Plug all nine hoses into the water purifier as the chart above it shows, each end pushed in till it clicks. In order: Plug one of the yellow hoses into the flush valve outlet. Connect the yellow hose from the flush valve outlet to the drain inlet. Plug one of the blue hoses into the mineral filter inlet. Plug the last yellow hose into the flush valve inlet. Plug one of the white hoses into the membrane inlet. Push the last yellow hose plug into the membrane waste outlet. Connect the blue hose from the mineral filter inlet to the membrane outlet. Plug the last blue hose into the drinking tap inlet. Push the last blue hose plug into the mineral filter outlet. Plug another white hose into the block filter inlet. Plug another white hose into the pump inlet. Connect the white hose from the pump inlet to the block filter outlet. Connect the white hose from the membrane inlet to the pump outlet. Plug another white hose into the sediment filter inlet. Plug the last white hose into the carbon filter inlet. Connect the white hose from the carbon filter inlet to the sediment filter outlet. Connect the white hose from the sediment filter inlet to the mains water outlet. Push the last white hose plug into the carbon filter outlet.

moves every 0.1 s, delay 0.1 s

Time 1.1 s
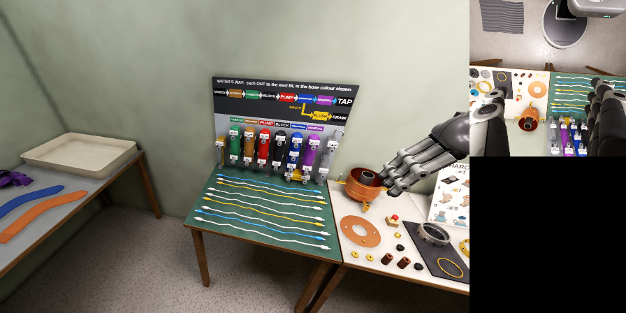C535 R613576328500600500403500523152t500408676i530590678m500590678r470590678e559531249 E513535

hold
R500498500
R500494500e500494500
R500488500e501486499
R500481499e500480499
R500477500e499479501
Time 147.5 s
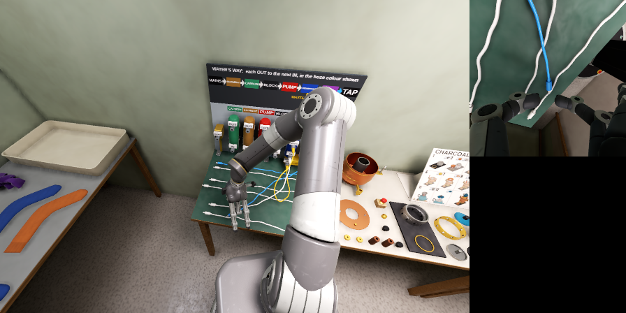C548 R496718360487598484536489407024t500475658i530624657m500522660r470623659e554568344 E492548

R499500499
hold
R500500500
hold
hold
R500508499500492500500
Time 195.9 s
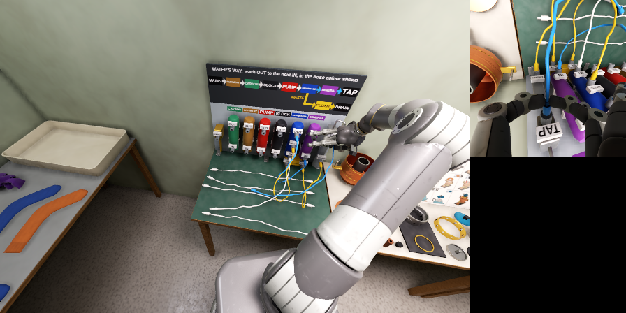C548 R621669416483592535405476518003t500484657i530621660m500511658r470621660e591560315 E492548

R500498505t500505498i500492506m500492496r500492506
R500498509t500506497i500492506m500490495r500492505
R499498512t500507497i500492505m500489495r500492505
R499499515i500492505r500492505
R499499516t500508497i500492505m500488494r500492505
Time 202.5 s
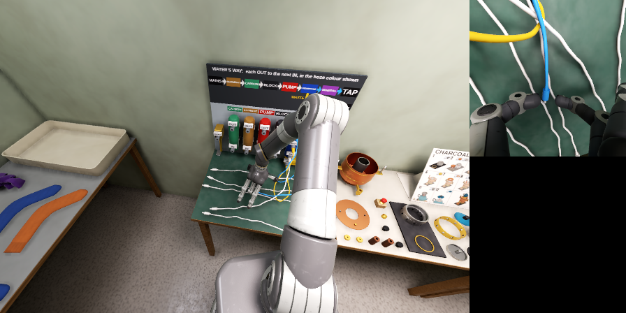C548 R528727392493599491447489416024t500476658i530625657m500523660r470625657e554574348 E492548

R499513499
R499510500
R500506500
hold
hold
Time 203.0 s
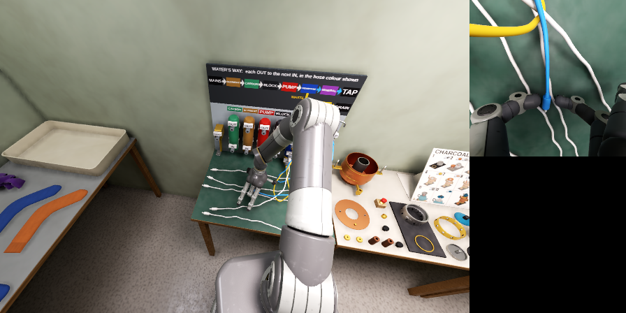C548 R528732391494599491447489416024t500476657i530625657m500523660r470625657e552579351 E492548

R500498500
R500497500
R502497500
R503499500
R503500500
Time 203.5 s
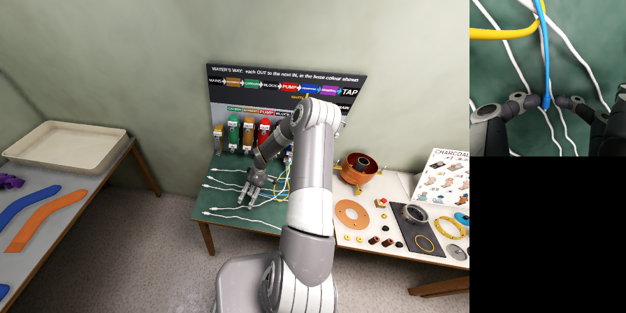C548 R529731391494599491447489416024t500476658i530625657m500523660r470625657e552578350 E492548

R502500499
R501501499
R500503500
R500503500
hold
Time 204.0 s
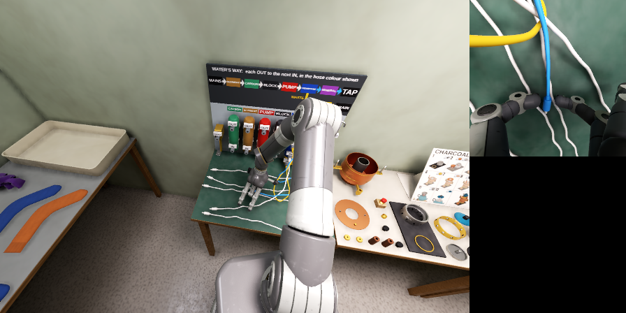C548 R529732391494599491447489416024t500476658i530625657m500523660r470625657e553579350 E492548

hold
R500501500t500506500m500495500
hold
Rm500495500
Rt500504500m500495500
Rm500495500
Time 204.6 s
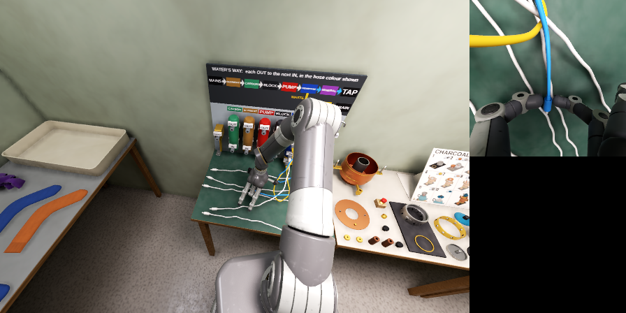C548 R529732391494599491447489416015t500480657i530625657m500518660r470625657e553579351 E492548

Rt500503500m500495500
Rt500499500m500499500
Rt500507496i500497502m500487493r500496503
Rt500515491i500494505m500476484r500493506
Rt500520487i500493506m500469477r500492506
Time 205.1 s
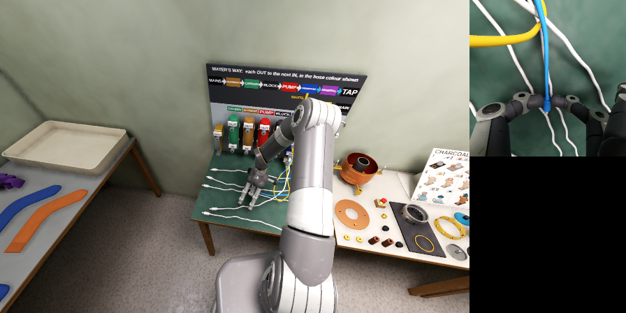C548 R529732391494599491447489416009t500482657i530624658m500514660r470624658e553579351 E492548

R500498500t500520488i500492506m500471478r500492506
R500494500i500492506r500492506
R500489500i500492506m500470478r500492505
R500485500i500492505r500492505
R500485500i500492505r500492505
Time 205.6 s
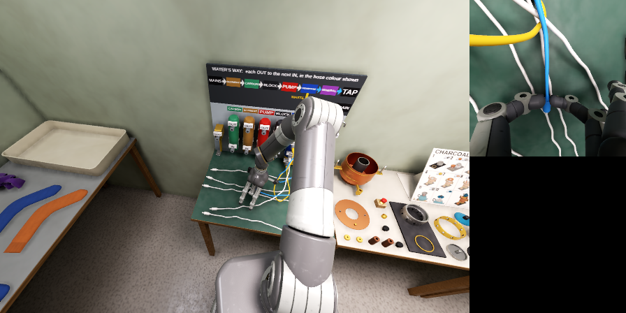C548 R529730391494599491447489416006t500484657i530613667m500513659r470611667e553577349 E492548

R500488500i500492505r500492504
R500492500i500492505r500492504
Ri500492504r500493504
hold
Rr500495503
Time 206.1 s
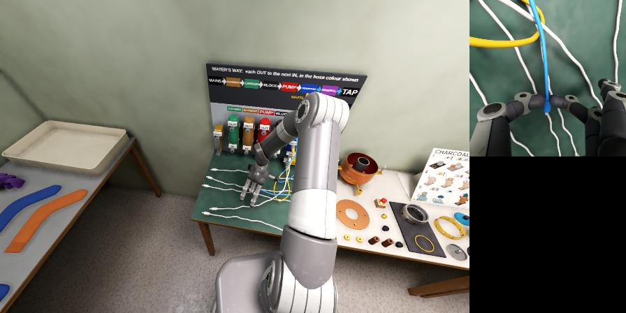C548 R529724391494599491447489416006t500484657i530600674m500513659r470599673e553573347 E492548

Ri500497501
hold
Ri500516491r500516491
Ri500519489r500519489
Ri500519488r500519488
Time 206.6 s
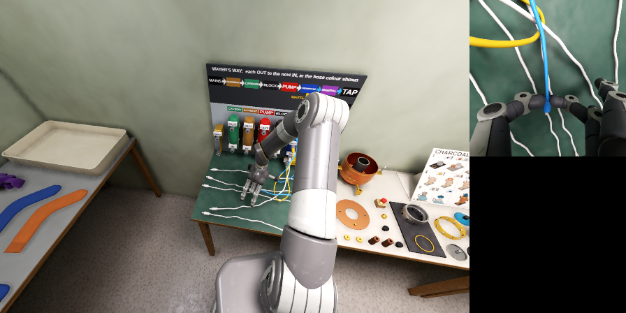C548 R529724391494599491447489416006t500484657i530599674m500513659r470598675e553573347 E492548

Ri500517487r500517487
Ri500513490r500513490
Ri500509493r500509493
hold
Rr500501499
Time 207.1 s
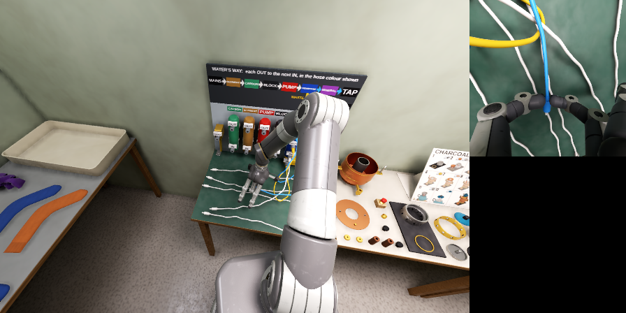C548 R529724391494599491447489416006t500484657i530626656m500513659r470626656e553573347 E492548

hold
hold
R503486502500504500500
R507472505500508501500
R510459507500511501500
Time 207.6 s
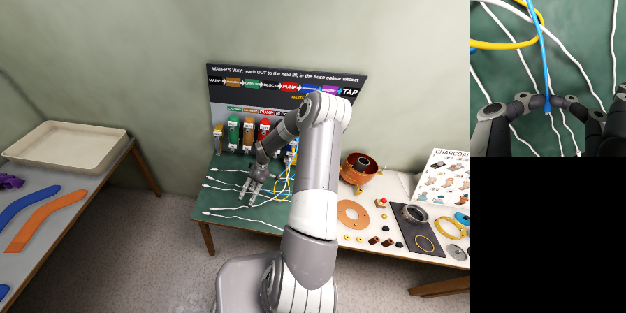C548 R530720392494599492443489418006t500484657i530625657m500513659r470624658e554571346 E492548

R512452508500514501500e505471477
R512449509499515502500e503471475
R514449509499515502500e504474476
R516449510500515501500
R517450510500515501500
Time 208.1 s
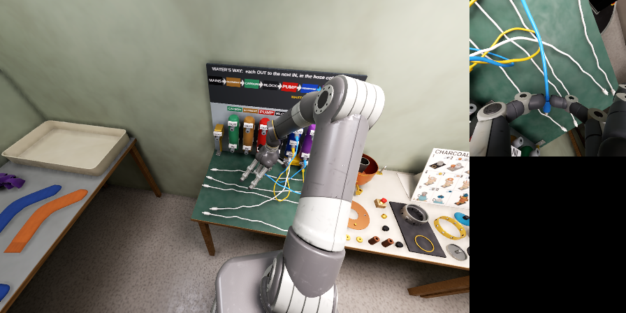C548 R537694397489599494424488436006t500484657i530625657m500513659r470624658e557557334 E492548

R519451510499515502500
R523453511499515502500
R529457511500516501500
R534462509500516501500
R542469508500516501500
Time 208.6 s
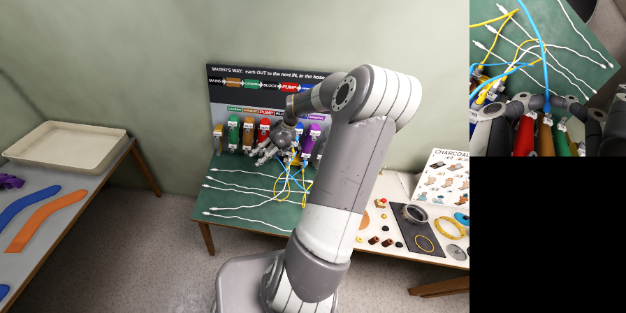C548 R550668402485599498409486462006t500484657i530625657m500513659r470624658e558546322 E492548

R548477508501517501500
R551486507501516502500
R552493507500515501500
R553502507501516501500
R552509507501516501500
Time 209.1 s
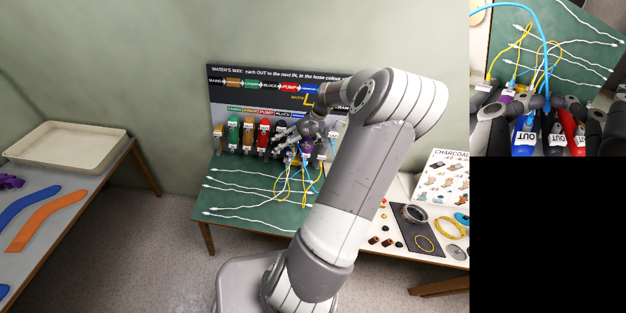C548 R577659407483598504402483491005t500484657i530625657m500513659r470624658e565546318 E492548

R550516508501515501500
R545521510501513500500
R529518513501508500500
R512510515501504499500
R502504511
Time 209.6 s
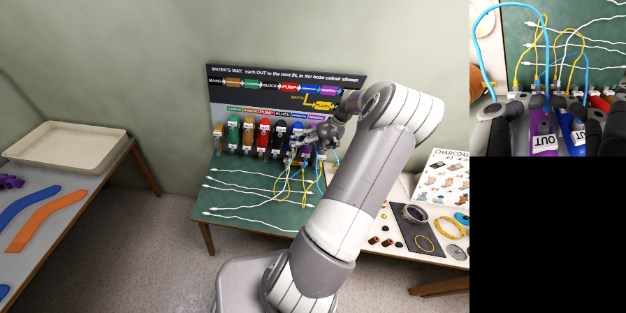C548 R599667412482598509403481513005t500484657i530625657m500513659r470624658e575556323 E492548

R500502506
hold
R500500501
hold
hold
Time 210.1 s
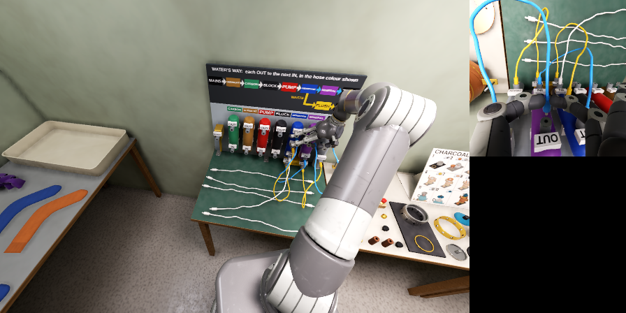C548 R599668415484598510403482514005t500484657i530625657m500513659r470624658e576558326 E492548

hold
hold
hold
hold
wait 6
R501498504500501500500
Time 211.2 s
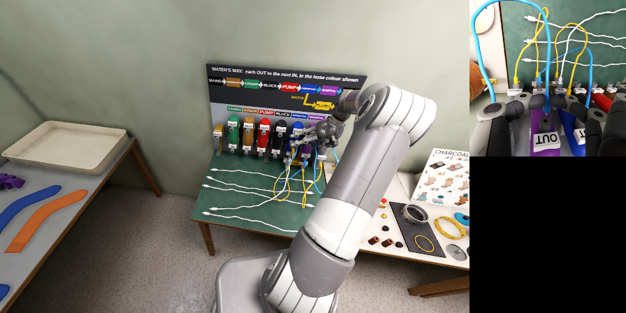C548 R599668415484598510402483514005t500484657i530625657m500513659r470624658e576558326 E492548

R502497507500502500500
R502498508
R501500507
R500501505
R500502504
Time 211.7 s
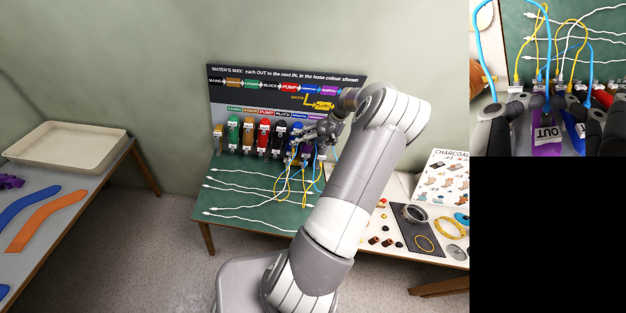C548 R600667418484598510403482516005t500484657i530625657m500513659r470624658e576560328 E492548

R500502503
R500502503
R500501503
R500501504
hold
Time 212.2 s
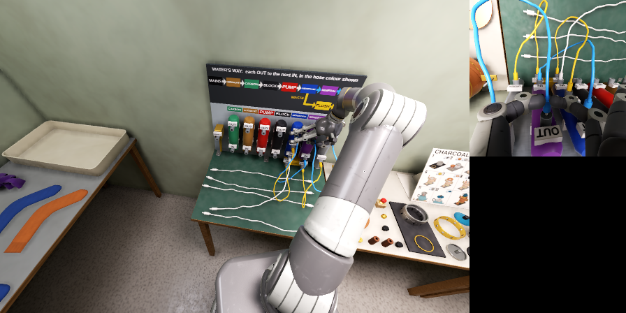C548 R600668420484598510403482516005t500484657i530625657m500513659r470624658e577561329 E492548

hold
hold
R500500497
R499500492
R498500489
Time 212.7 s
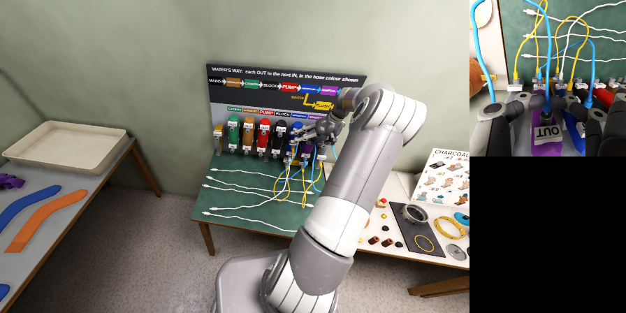C548 R600668419484598511403483515005t500484657i530625657m500513659r470624658e576561328 E492548

R498499490
R499499493
R500500496
hold
hold
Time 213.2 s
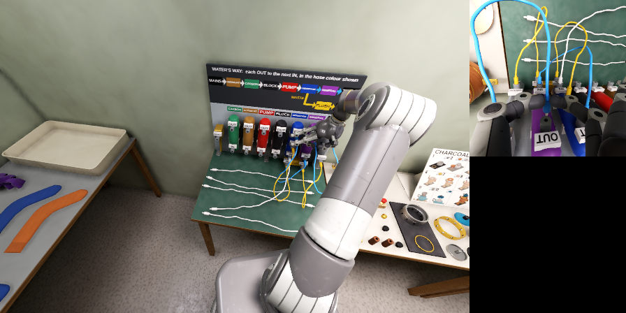C548 R600668415484598510403483515005t500484657i530625657m500513659r470624658e576558325 E492548

hold
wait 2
R499498504499502500500
R499497508498504500500
R500498509
R501500507
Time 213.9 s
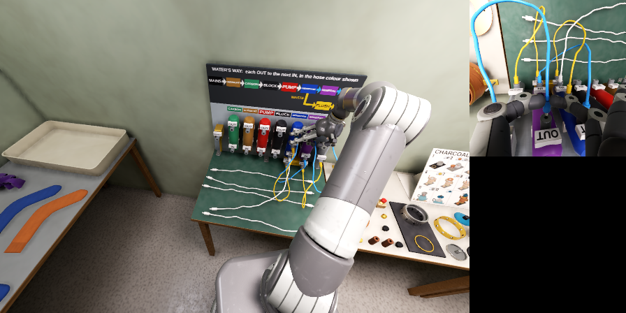C548 R599667417484598509403483519005t500484657i530625657m500513659r470624658e576559327 E492548

R501501504
R500502503
R500502504
R500502503
R500501503
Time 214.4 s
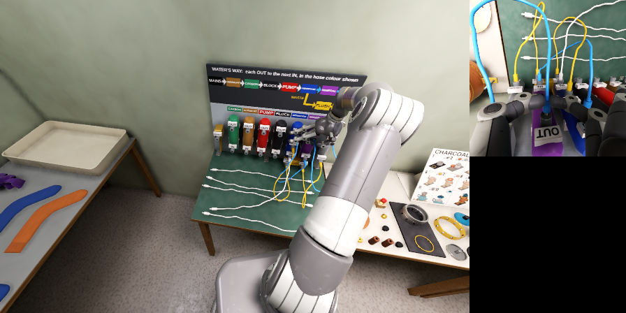C548 R600668420484598509403483519005t500484657i530625657m500513659r470624658e576561329 E492548

R500501503
R500501503
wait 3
R499500497
R498500492
R498500489
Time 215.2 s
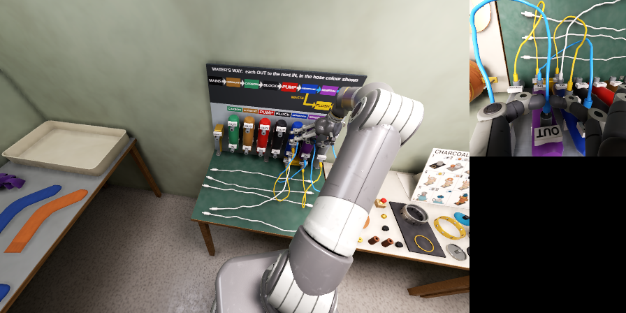C548 R600668419484598510403483519005t500484657i530625657m500513659r470624658e576561329 E492548

R499499490
R499500493
R499500496
hold
hold
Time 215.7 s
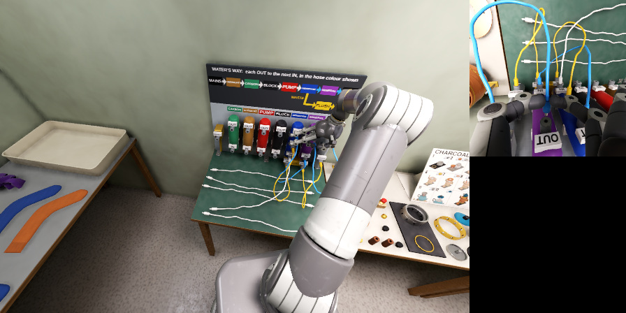C548 R599668415484598509403483519005t500484657i530625657m500513659r470624658e575558326 E492548

hold
hold
hold
R501499504
R502499508499500501500
R502500509
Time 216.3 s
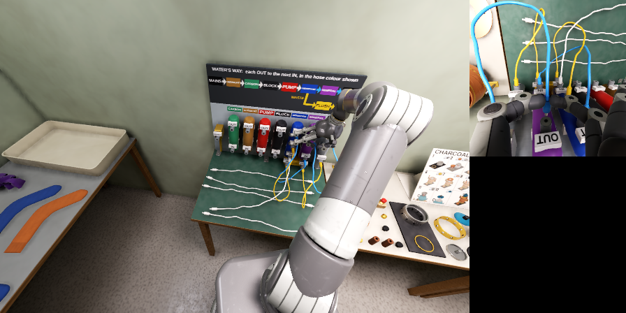C548 R599668416484598509403483519005t500484657i530625657m500513659r470624658e575559327 E492548

R501501507
R500501505
R500502503
R500503503
R500502503
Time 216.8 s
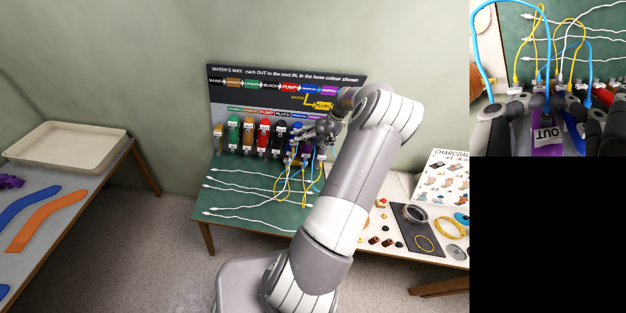C548 R600668419483598508404482519005t500484657i530625657m500513659r470624658e576562330 E492548

R500501504
R501501505
hold
R500502503500500500500
hold
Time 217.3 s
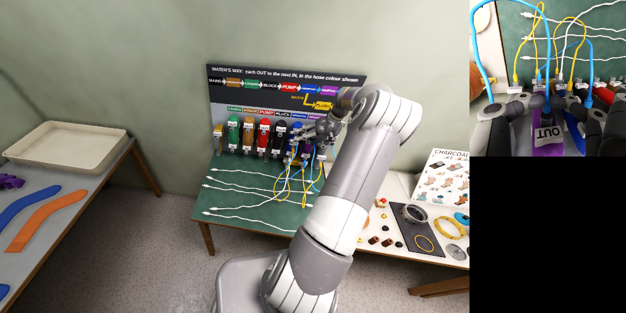C548 R600668420483598509404482519005t500484657i530625657m500513659r470624658e576563330 E492548

hold
hold
hold
hold
R499501498
R498500493
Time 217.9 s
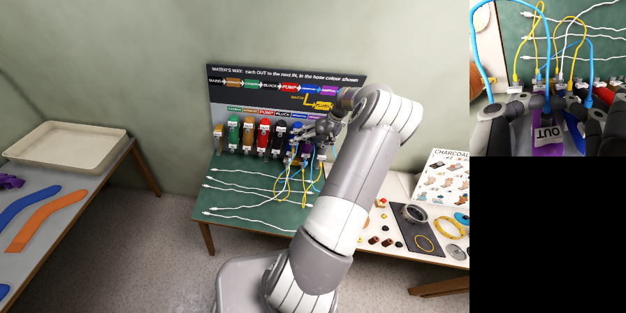C548 R600668420484598509404482520005t500484657i530625657m500513659r470624658e576562330 E492548

R498500489
R498499489
R499499493
R499500497
hold
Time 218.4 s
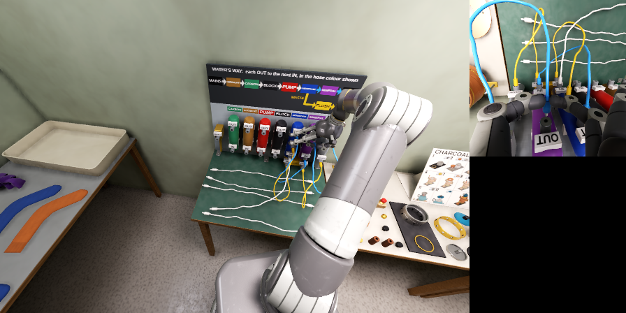C548 R599668416484598509404482519005t500484657i530625657m500513659r470624658e576559327 E492548

hold
hold
hold
hold
hold
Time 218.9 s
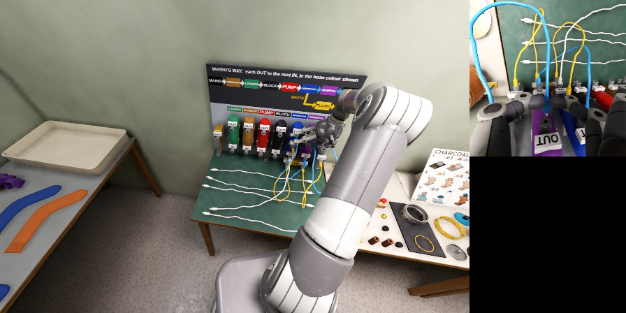C548 R599668415484598509404482519005t500484657i530625657m500513659r470624658e576559327 E492548

hold
R502497503499498500500
R504495506499496500500
R503497507499497500500
R501499506
R500500505
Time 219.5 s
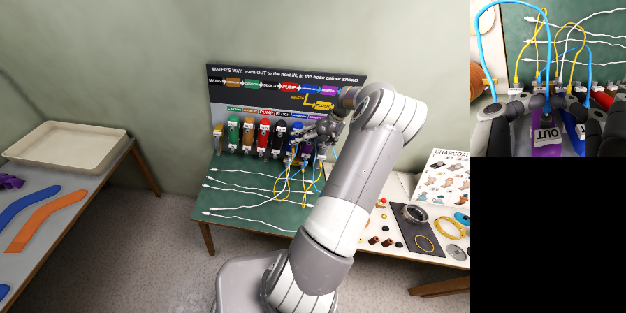C548 R600667418483598507403482516005t500484657i530625657m500513659r470624658e576561328 E492548

R500502504
R501503503
R501502503
R500501503
R500500503
